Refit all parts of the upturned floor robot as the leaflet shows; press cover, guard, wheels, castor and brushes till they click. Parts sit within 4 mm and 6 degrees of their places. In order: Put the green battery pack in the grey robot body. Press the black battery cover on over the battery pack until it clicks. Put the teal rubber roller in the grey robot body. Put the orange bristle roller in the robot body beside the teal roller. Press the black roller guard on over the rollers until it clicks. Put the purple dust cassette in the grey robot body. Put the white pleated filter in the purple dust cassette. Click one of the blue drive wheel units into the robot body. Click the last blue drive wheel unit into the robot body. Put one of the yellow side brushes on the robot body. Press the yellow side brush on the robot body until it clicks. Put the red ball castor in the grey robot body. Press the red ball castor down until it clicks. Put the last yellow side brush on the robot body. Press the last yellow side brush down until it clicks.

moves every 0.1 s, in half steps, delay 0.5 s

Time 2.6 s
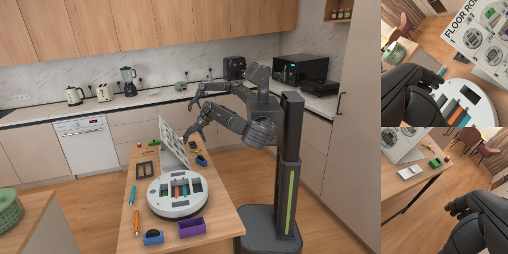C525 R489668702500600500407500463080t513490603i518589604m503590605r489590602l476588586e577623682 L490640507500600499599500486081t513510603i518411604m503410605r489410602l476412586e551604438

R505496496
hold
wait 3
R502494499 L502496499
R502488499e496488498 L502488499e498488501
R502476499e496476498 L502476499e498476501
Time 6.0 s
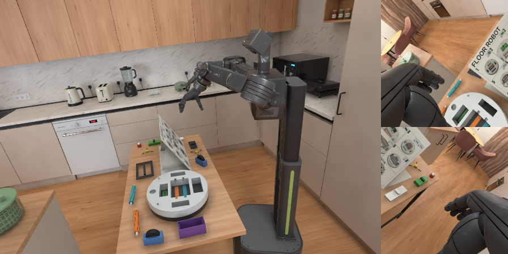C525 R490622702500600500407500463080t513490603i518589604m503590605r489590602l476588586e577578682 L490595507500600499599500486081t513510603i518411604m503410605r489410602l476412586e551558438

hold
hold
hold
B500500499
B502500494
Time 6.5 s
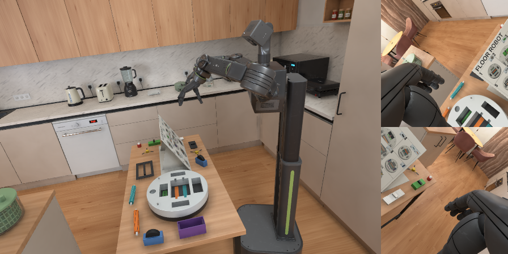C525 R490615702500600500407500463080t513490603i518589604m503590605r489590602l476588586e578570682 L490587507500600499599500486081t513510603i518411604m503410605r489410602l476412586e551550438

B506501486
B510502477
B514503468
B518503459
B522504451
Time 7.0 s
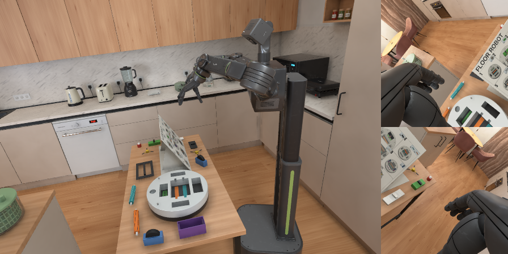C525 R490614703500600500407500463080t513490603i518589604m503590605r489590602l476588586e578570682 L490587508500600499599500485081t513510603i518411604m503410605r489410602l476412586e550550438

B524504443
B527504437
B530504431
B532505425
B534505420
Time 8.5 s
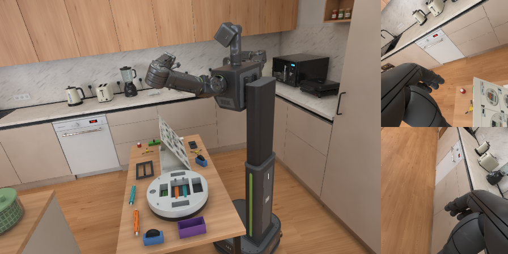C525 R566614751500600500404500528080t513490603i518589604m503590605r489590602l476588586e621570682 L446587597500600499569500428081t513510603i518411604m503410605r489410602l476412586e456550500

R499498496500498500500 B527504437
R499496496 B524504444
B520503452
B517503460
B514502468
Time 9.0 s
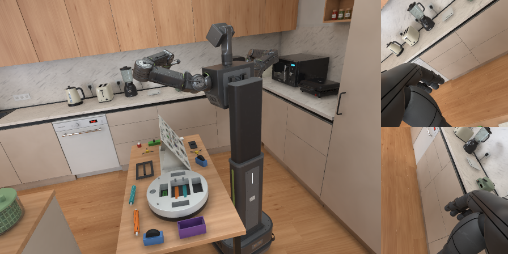C525 R606615755500600500416500554080t513490603i518589604m503590605r489590602l476588586e640570673 L448587641499600499546500411081t513510603i518411604m503410605r489410602l476412586e429550546

B510502477
B506501486
hold
hold
hold
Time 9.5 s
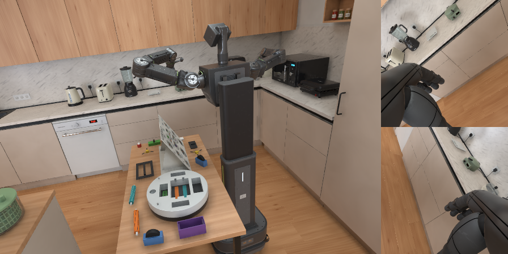C525 R631614752500600500426500567080t513490603i518589604m503590605r489590602l476588586e650570664 L455587668499600499530500404081t513510603i518411604m503410605r489410602l476412586e419550580

hold
R499500498
hold
hold
hold
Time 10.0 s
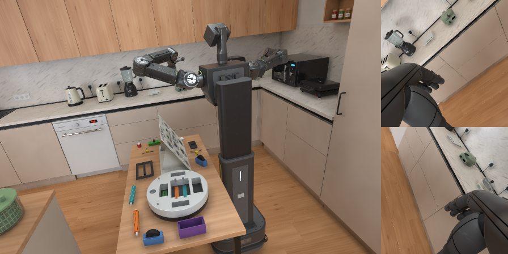C525 R635614750500600500428500570080t513490603i518589604m503590605r489590602l476588586e652570662 L457587672499600500526500404081t513510603i518411604m503410605r489410602l476412586e418550588

hold
hold
Lr500503501
Li501500500m501500500r500520500l501510505
Li502500500r501549484l504536503
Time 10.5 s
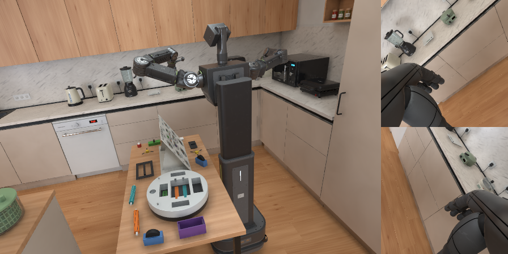C525 R635615751500600500428500570080t513490603i518589604m503590605r489590602l476588586e652570662 L457587673499600499526500404081t513510603i518411604m503410605r489410602l476412586e418550589

Lm502500500r502550462l506553484
Lr502532458l505541461
Ll502517463
Ll501502482
Lr500500497l500499494
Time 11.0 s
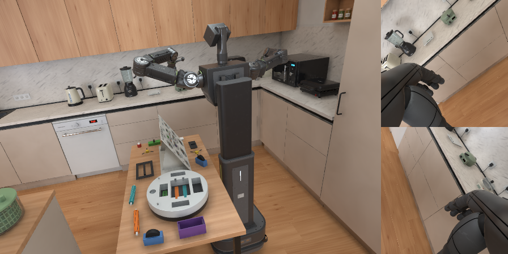C525 R635614751500600500428500570080t513490603i518589604m503590605r489590602l476588586e652570662 L457587673499600499526500404081t513510603i519411604m504410605r490435601l478426592e418550589

L496504495500502500500t500497501i500507501m500504500r500499496
L489518491500508500500t500491501i500512501m500509500e488532495
L480536486500516500500t500489501i500514500m500512500l500500499e480560486
L470552481500524500500t500488500i500512500m500512500e473588475
L462568475500530500500t500489500i500512500m500512500e474606464
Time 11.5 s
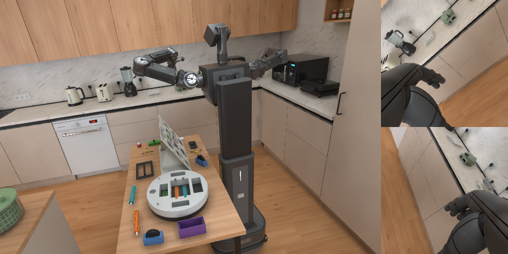C525 R635614750500600500428500570080t513490603i518589604m503590605r489590602l476588586e652570662 L457587672499600499526500404081t513511603i520411604m505410605r492467559l482468552e418550589

L454580471500536500500t500488500i500513500m500512500
L450590467500542500500t500487500i500511500m500512500
L445600463500546500500t500488500i500505500m500511500
L440608462501548502500t500497500i500503500m500505500
L439612460501550502500t500497500m500503500e514582424
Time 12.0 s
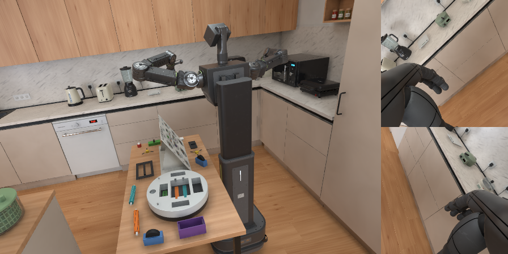C525 R635615751500600500428500570080t513490603i518589604m503590605r489590602l476588586e652570662 L454592671499600499518499402058t513497605i520428605m505425605r492466556l482467550e415557587

L438614459501552502500t500496499i500504499m500503499
L438614459500552500500t499500500i501500500m500501500
L436614460501552502500t500496500i500501500m500502500
L436614460501552502500t500499500i500498500m500499500e511510472
L438614461501552502500t500499500i500499500e504496486
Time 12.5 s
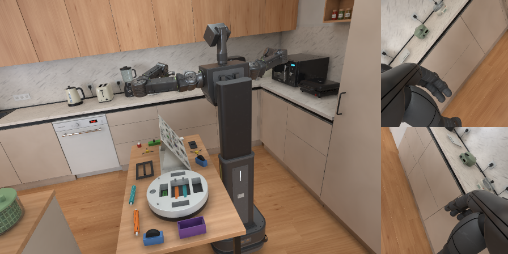C525 R635614750500600500428500570080t513490603i518589604m503590605r489590602l476588586e652570662 L443612665500600499486499401030t513483605i520441605m505440605r492466556l482467550e414582573

L438614461501552502500m500499500e497484503
L438614461501552502500t500501500e490476519
L436614460501554502500e486476536
L436614460501554502500e483478551
L438614461501554502500
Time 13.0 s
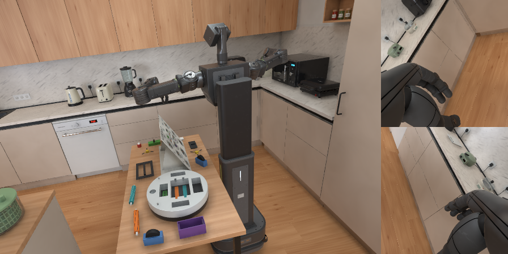C525 R635614750500600500428500570080t513490603i518589604m503590605r489590602l476588586e652570662 L433632658500600499456499410026t513480604i520442605m505441605r492466556l482467550e416588565

L438612461501552502500
Re500500503 L439612460500552503500e484504585
L440610462500552503500e491520590
L445606463501550502500e495534589
L450598469501546502500e499548585
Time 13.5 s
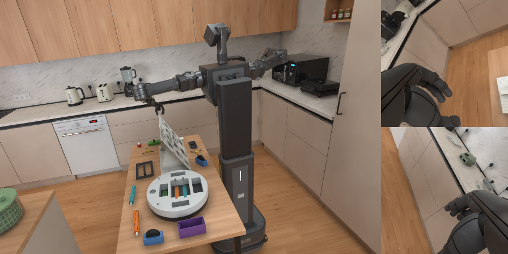C525 R635614750500600500428500570080t513490603i518589604m503590605r489590602l476588586e652570662 L421654651501600500428500430027t513481604i520441605m505441605r492466556l482467550e415585568

L457588471501542502500e504554575
L464580473501536502500
L473568478501528502500
L483556486500520500500
L491538492
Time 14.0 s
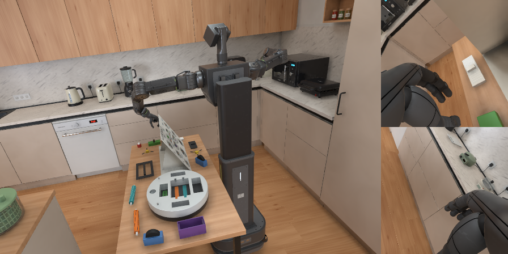C525 R635614751500600500428500570080t513490603i518589604m503590605r489590602l476588586e652570662 L408677644500600500408500461027t513481604i520441605m505441605r492466556l482467550e412587587

hold
hold
hold
hold
hold
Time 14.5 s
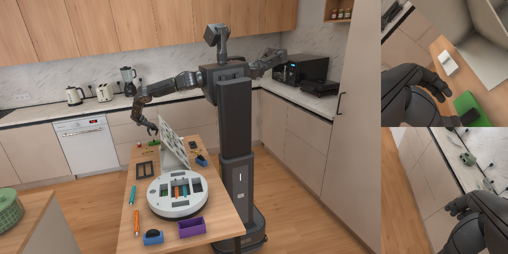C525 R635614750500600500428500570080t513490603i518589604m503590605r489590602l476588586e652570662 L403689641501600500403501477027t513481604i520441605m505441605r492466556l482467550e414595596

hold
L500498497
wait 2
L500514494
L499530496501500502500e508530509
L499542496e513542512
L499544496t500497500i500502500m500502500e515546514
L500540497t500495500i500504500m500505500e515544514
L500534497i500504500
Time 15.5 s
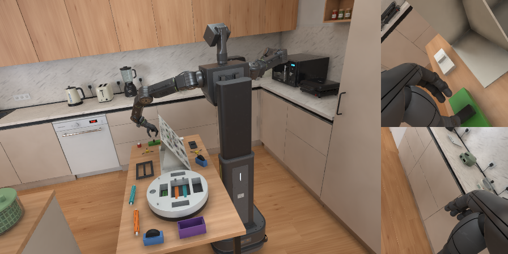C525 R635614750500600500428500570080t513490603i518589604m503590605r489590602l476588586e652570662 L403691640500600500402500479027t513481604i520441605m505441605r492466556l482467550e414597598

L502524496t500496500i500504500m500505500
Lt500496500i500504500m500505500
Lt500496500i500504500m500505500
Lt500496500i500504500m500505500
Lt500498500i500505500m500499500
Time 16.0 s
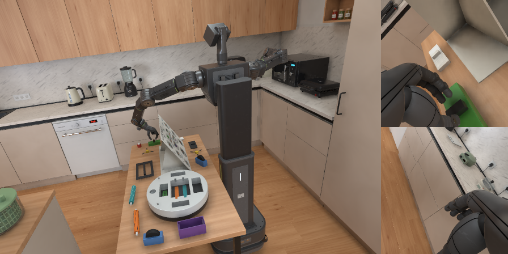C525 R635614751500600500428500570080t513490603i518589604m503590605r489590602l476588586e652570662 L403698640500600500402500479023t513478604i520443605m505443605r492466556l482467550e416603600

Lt500501500i500503500m500499500
Lt500494498i499501499m500503498
Lt501489497i499503498m500506498r500500498l500500498
L500496500t501486496i499504498m499507498l501500498
L501480502i499505498r500500497l501500498
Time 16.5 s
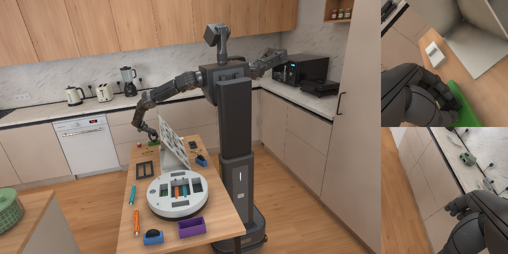C525 R635614750500600500428500570080t513490603i518589604m503590605r489590602l476588586e652570662 L403701640500600500402500479012t513473605i520449605m505449606r492466556l482467550e417606600

L504462507t501488496l501500498
L507442518500494500500m500506497r500500498
L515430529500488500500r500500498l500500498
L519418544500482500500
L524410556500478500500r500500498l500500498
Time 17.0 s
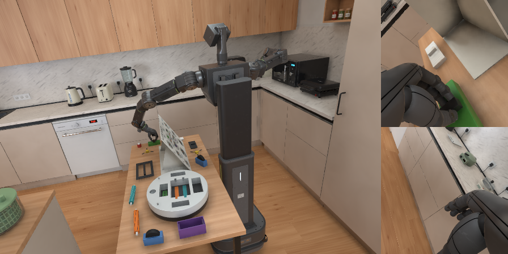C525 R635614750500600500428500570080t513490603i518589604m503590605r489590602l476588586e652570662 L403701640500600500402500479010t513472604i520450605m505450605r492466554l482467548e417606600

L528404566502476499500
L530400572502474499500r500500498l500499498
L530400572502474499500
L529404567502474499500
L525414560502476499500r500499499l500499499
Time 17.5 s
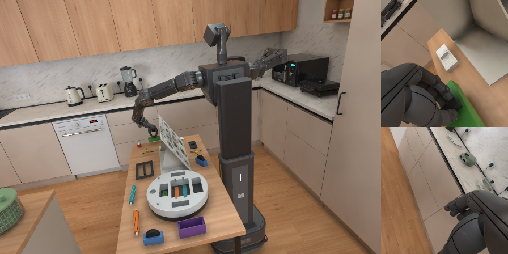C525 R635614750500600500428500570080t513490603i518589604m503590605r489590602l476588586e652570662 L404691644499600500403499475010t513472604i520449605m505450605r492467551l482467546e415599596

L524426553502480499500
L519448544502484499500
L516470534e499490517
L511488522499494498500m500507497r500499499
hold
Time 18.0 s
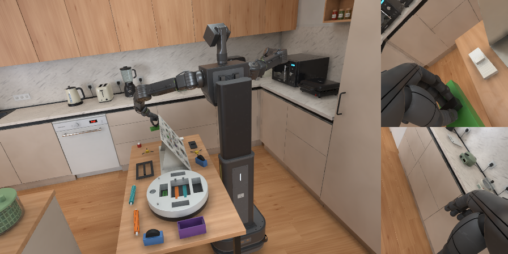C525 R635614751500600500428500570080t513490603i518589604m503590605r489590602l476588586e652570662 L409673657499600500409499459010t513472604i520449605m505450605r492467549l482466544e413591592

L503496503500498500500
hold
Lr499499499
hold
hold
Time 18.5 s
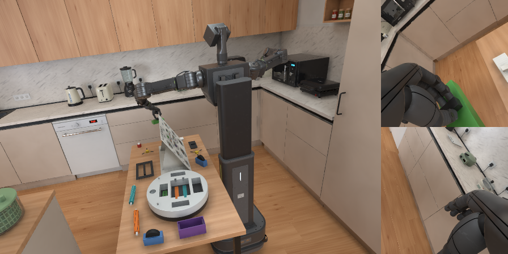C525 R635614751500600500428500570080t513490603i518589604m503590605r489590602l476588586e652570662 L413664666500600500413500450010t513472604i520449605m506450605r492465548l482465543e412588593

B499500504
B498501511
L500498497 B497502520
B496503529
B495503537
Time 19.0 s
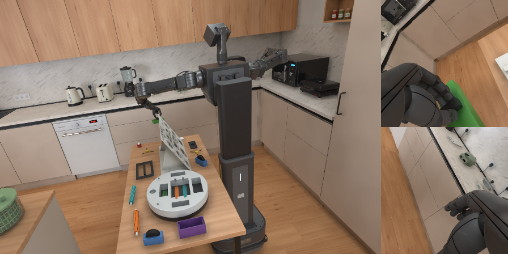C525 R635614750500600500428500570080t513490603i518589604m503590605r489590602l476588586e652570662 L413664666500600500414500449010t513472604i520449605m506450605r491464547l482465543e412588593

B493503544
B492504551
B491505559
B490505565
B489505570
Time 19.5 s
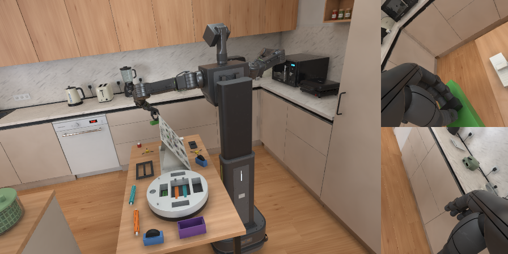C525 R624615755500600500424500565080t513490603i518589604m503590605r489590602l476588586e645570668 L408664656500600500417500444010t513472604i520449605m506450605r491464547l482465543e412588581

B488505575
B488506579
B487506583
B487507585
B487506587
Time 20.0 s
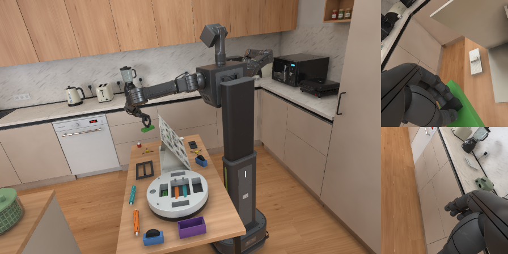C525 R592614762500600500414500550080t513490603i518589604m503590605r489590602l476588586e630570680 L397664626500600500428500430010t513472604i520449605m506450605r491464547l482465543e414588555

B487506587
B486506587
B486507586
B487507585
B487506583
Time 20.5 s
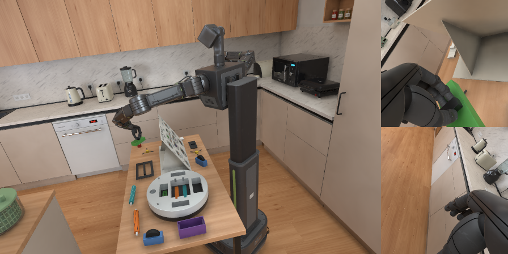C525 R540614761500600500403500524080t513490603i518589604m503590605r489590602l476588586e599570693 L391664576500600500451500413010t513472604i520449605m506450605r491464547l482465543e427588513

B488506579
B488505575
Lt500489496i500504499 B490505570
B490505564
B491505558
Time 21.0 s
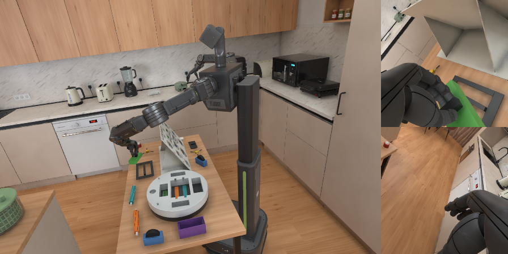C525 R486614744500600500400500493080t513490603i518589604m503590605r489590602l476588586e563570697 L401664522500600500480500402010t513472604i520449605m506450605r491464547l482465543e455588473

B492504551
L503498500 B494503544
B495503536
B496502528
B497502519
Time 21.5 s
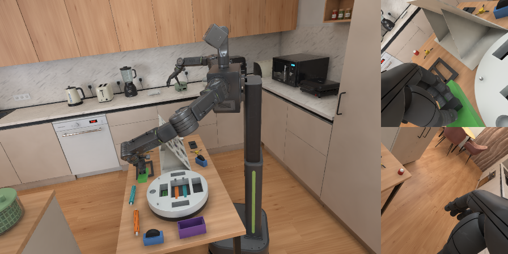C525 R443614714500600500406500465080t513490603i518589604m503590605r489590602l476588586e528570691 L424664477500600500509500400010t513472604i520449605m506450605r491464547l482465543e492588444

B498501511
hold
hold
hold
Lm499508496
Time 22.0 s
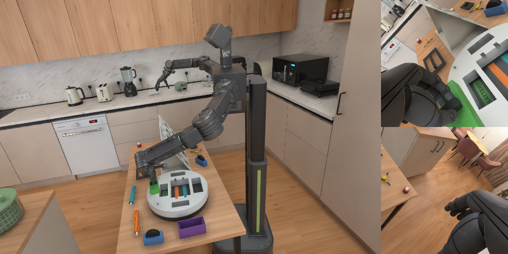C525 R426614696500600500412500453080t513490603i518589604m503590605r489590602l476588586e515570685 L439664459500600500522500402010t513472604i520449605m506450605r491464547l482465543e509588436

hold
hold
L504488510
L504482523
L505498543500504500500
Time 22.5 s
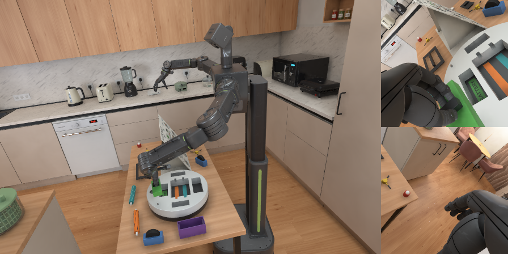C525 R425614694500600500412500452080t513490603i518589604m503590605r489590602l476588586e514570685 L441664457500600500523500403010t513472604i520449605m506450605r491464547l482465543e510588435

L508522559500508500500
L509548572500510500500
L510562579499512498500
L510566579499512498500
L509564572500512500500
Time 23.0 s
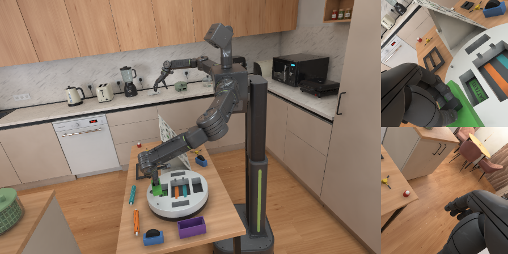C525 R425614694500600500412500452080t513490603i518589604m503590605r489590602l476588586e514570685 L441663458500600500523500403010t513472604i520450605m506450605r491464547l482465543e511588435

L509558556498510501500
L507552539
L506536522
L504520510500502500500
hold
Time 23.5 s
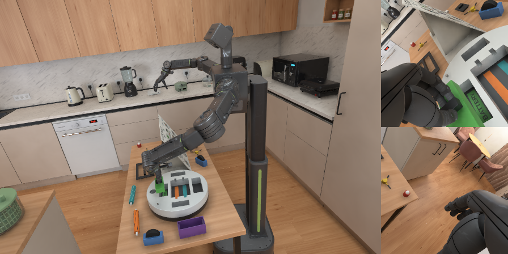C525 R425614694500600500412500452080t513490603i518589604m503590605r489590602l476588586e514570685 L442673472501600499517499401010t513472604i520450605m506450605r491464547l482465543e505592438

hold
hold
L503498500
L503500500
L506504500503504503500
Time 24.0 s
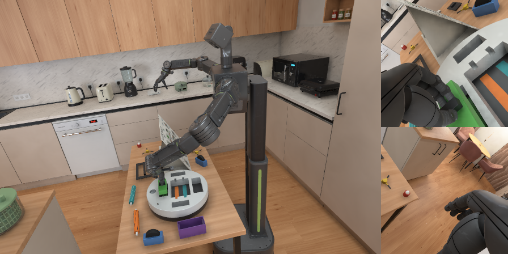C525 R425614694500600500412500452080t513490603i518589604m503590605r489590602l476588586e514570685 L443681479500600499513499401010t513472604i520450605m506450605r491464547l482465543e502596440

L506508500504508505500
L506510500
L503510500503506503500
L503512500e490502506
L503512500
L503512500
L503510500
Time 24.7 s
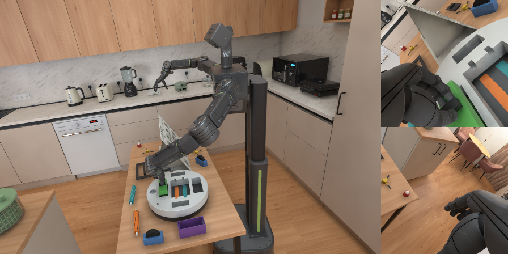C525 R425614694500600500412500452080t513490603i518589604m503590605r489590602l476588586e514570685 L443682479499600500510500401010t513472604i520450605m506450605r491464547l482465543e502596440

hold
hold
hold
hold
L502512499
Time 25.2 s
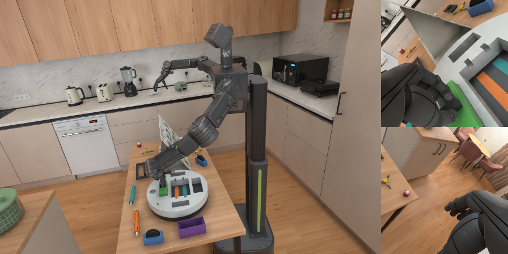C525 R425614694500600500412500452080t513490603i518589604m503590605r489590602l476588586e514570685 L443685479498600501508501400010t513472604i520450605m506450605r491464547l482465543e501597441

L502524499
L502534499
L503534500t501489497
L503528500
L503522500
L503514500
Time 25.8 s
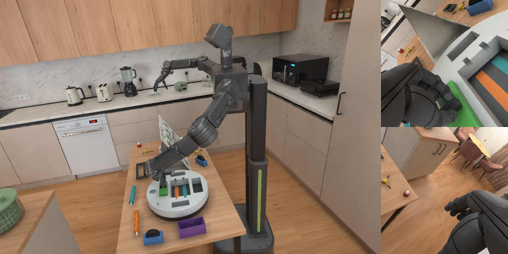C525 R425614694500600500412500452080t513490603i518589604m503590605r489590602l476588586e514570685 L443686479498600501508501400010t513472604i520450605m506450605r491464547l482465543e501598441

L503510500
hold
L502502499
hold
hold
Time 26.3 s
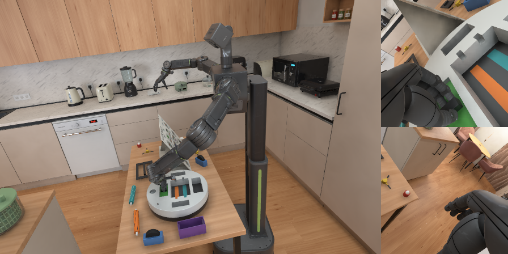C525 R425614694500600500412500452080t513490603i518589604m503590605r489590602l476588586e514570685 L443692479499600501508501400010t513472604i520450605m506450605r491464547l482465543e499601443

hold
Lt500494498i499502499m499504498
Lt500501500i500501500m500501500
Li500499500m500499500
Lt500501500i500498500m500498500
L503500500t500502500i500497500m500497500
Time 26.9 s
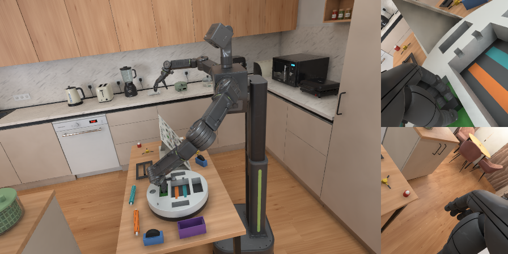C525 R425614694500600500412500452080t513490603i518589604m503590605r489590602l476588586e514570685 L443693479498600501508501400012t513474605i520449605m505450605r491464547l482465543e499602444

Lt500502500i500497500m500497500
Lr500500501
Lm500498500l501502502
L503488500r500501505l500502505
L503468500r500501503
L508448509t500504500i500495500m500496500r500501505l500500502
L518432524500502500500m500496500r500501504l501500501
L529422543t500504500r500501504l501500501
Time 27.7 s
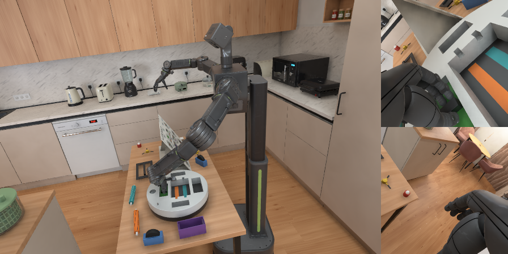C525 R425614694500600500412500452080t513490603i518589604m503590605r489590602l476588586e514570685 L443693479498600501508501400018t513476605i520446605m505446605r491464547l482465543e499602444

L541416563r500500502
L548410577500502500500l500500501e526454478
L554408590500504500500l500500502e521454482
L555406600
L554406609502504499500
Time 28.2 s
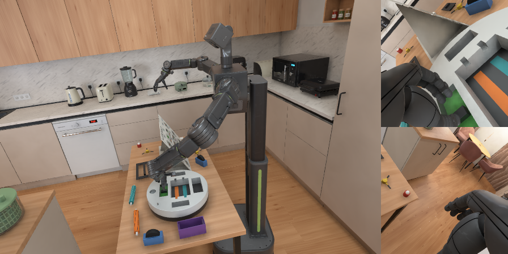C525 R425614694500600500412500452080t513490603i518589604m503590605r489590602l476588586e514570685 L445685482498600500508501400026t513480605i520441605m505442605r491466554l482467548e502597440

L552410616
L548414620502504499500
L542418625502504499500
L535424629
L524434635503502497500e419484541
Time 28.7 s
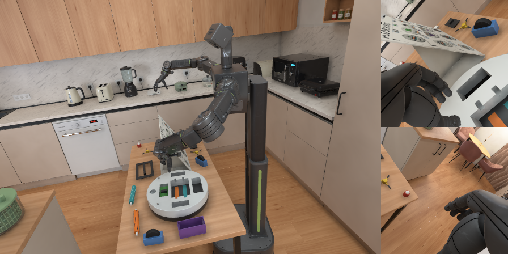C525 R425614694500600500412500452080t513490603i518589604m503590605r489590602l476588586e514570685 L454667498498600499506500400027t513481605i520441605m505441605r491466555l482467550e507589437

L517444642503502497500
L508458647
L505474649
L503490651
L504506652502498499500
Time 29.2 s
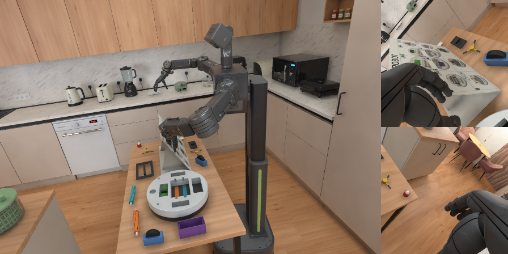C525 R425614694500600500412500452080t513490603i518589604m503590605r489590602l476588586e514570685 L461654519498600499504499400027t513481605i520441605m505441605r491466555l482467550e503586438

L510520650502496499500
L515534649502494499500e417538630
L522544645503492500500e432548633
L527552641503492500500
L533558636501490502500
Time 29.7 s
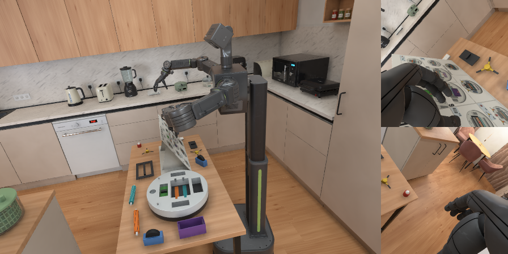C525 R425615694500600500412500452080t513490603i518589604m503590605r489590602l476588586e514570685 L462647547499600499503500400027t513481605i520441605m505441605r491466555l482467550e482585452

L536564633501490502500
L540570629501490502500
L543576627503490500500
L545582622503490500500
L544586618501490502500e528580624
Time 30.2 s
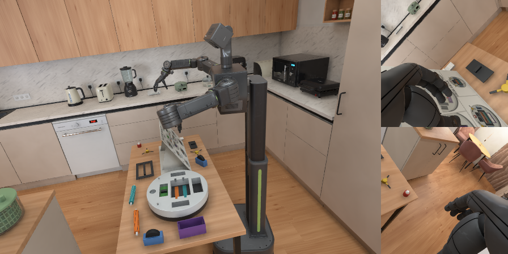C525 R425615695500600500412500452080t513490603i518589604m503590605r489590602l476588586e515570685 L465654575500600499507499400027t513481605i520441605m505441605r491466555l482467550e466592477

L543590608501490502500e537574616
L540594595501490502500e551582602
L534594579501492502500e566594580
L527592562501494502500e578600562
L521586543500494500500e579594545
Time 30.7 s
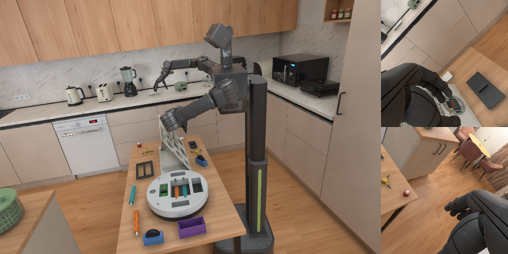C525 R425615695500600500412500452080t513490603i518589604m503590605r489590602l476588586e515570685 L472668600501600500513500401027t513481605i520441605m505441605r491466555l482467550e464607501

L515578524e573580529
L510562512e557560520
L507542502
hold
hold
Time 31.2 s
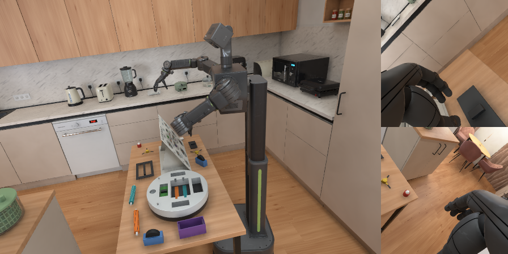C525 R425615695500600500412500452080t513490603i518589604m503590605r489590602l476588586e515570685 L478685618500600500518500402027t513481605i520441605m505441605r491466555l482467550e473623520

hold
hold
hold
hold
hold
